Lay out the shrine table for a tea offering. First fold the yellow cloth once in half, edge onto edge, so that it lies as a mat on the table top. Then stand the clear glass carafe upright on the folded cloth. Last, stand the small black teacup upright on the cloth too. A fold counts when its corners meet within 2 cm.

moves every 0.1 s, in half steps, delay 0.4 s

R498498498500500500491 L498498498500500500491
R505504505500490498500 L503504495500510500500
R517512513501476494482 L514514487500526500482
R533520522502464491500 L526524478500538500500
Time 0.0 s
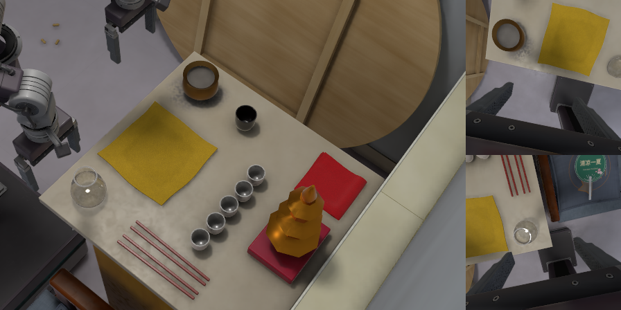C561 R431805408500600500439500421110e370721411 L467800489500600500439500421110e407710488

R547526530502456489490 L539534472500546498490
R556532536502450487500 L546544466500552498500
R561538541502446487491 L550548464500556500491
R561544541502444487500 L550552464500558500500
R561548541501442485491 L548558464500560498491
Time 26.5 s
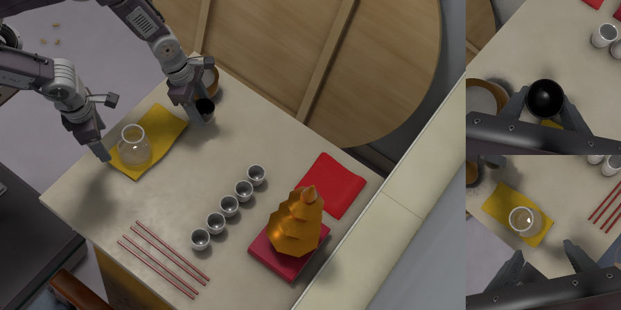C561 R453825436523597506524500403074e380731422 L510848473539591488470500404055e443738483

L430508496500516500500
L440518496500516500500
L463528497500512500500
L482530500
L492520500
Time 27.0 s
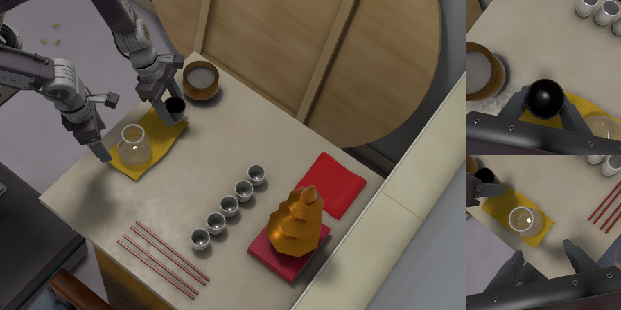C561 R453825436523597506524500403074e380731422 L491848473537591483459500409055e437730485

L496510499
hold
hold
hold
hold
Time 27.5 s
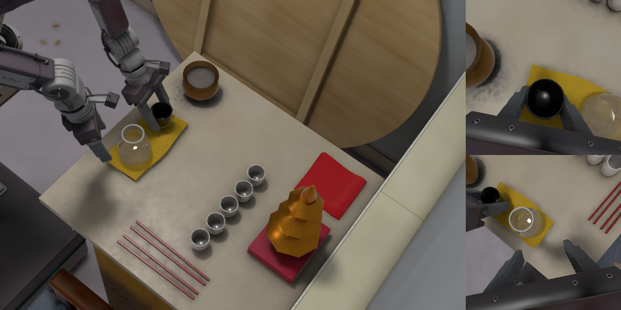C561 R453825436523597506524500403074e380731422 L485855472535592481453500412055e439732486

L498500498500500500515
hold
hold
hold
L494490501
L493478504
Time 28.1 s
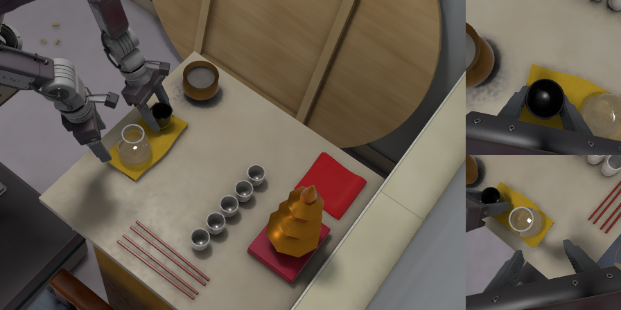C561 R453825436523597506524500403074e380731422 L485855472536591481453500412055e439732486

L489462504
L483448507
L485438517
L494434530
L500440541
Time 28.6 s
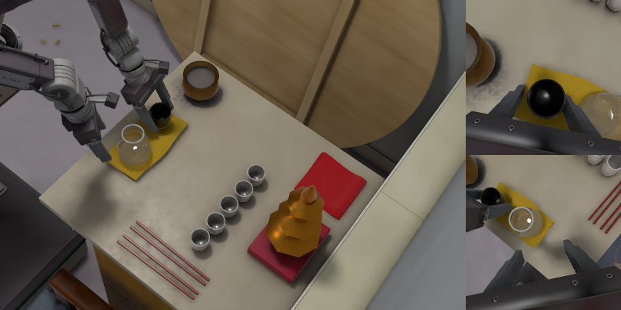C561 R453825436523597506524500403074e380731422 L484853473536591481453500412070e438731486

L510454549500500500500
L514468548
L512480540
L507488527
L500494512
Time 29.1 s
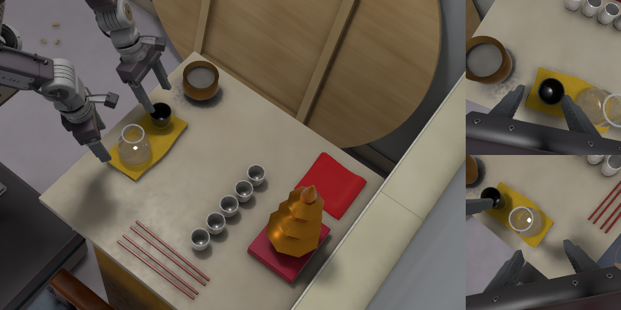C561 R453825436523597506524500403074e380731422 L483837479536591481453500412070e426720490

L498496502
hold
hold
hold
hold
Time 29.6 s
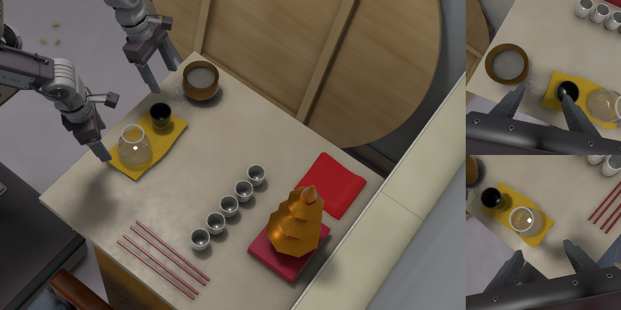C561 R453825436523597506524500403074e380731422 L486832488536591480453500412070e424719494

hold
L498500498
hold
L498498498
hold
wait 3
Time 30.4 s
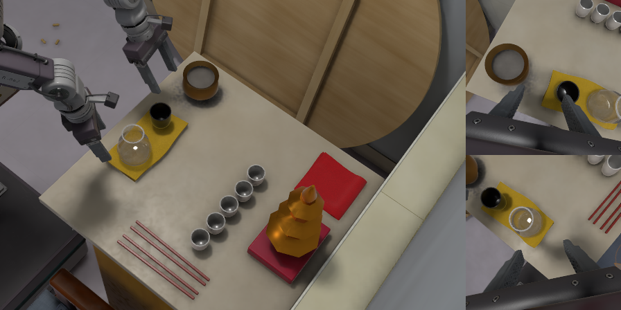C561 R453825436523597506524500403074e380731422 L486833488536591481453500412070e424719494

hold
hold
hold
hold
hold
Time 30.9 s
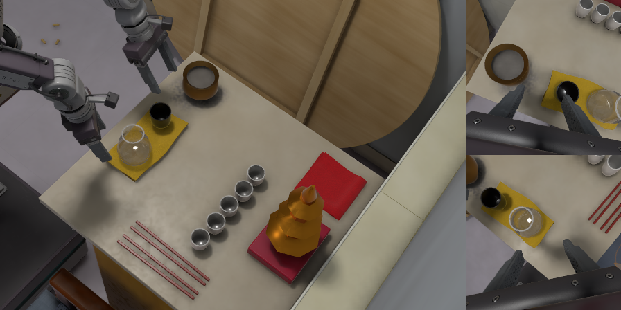C561 R453825436523597506524500403074e380731422 L486832488536591481453500412070e424719494

hold
hold
hold
hold
hold
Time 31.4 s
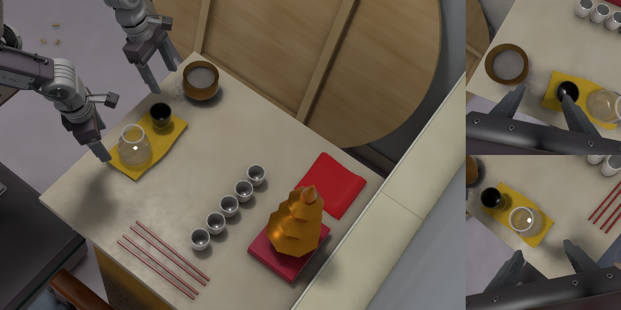C561 R453825436523597506524500403074e380731422 L486832488536591481453500412070e424719494

done
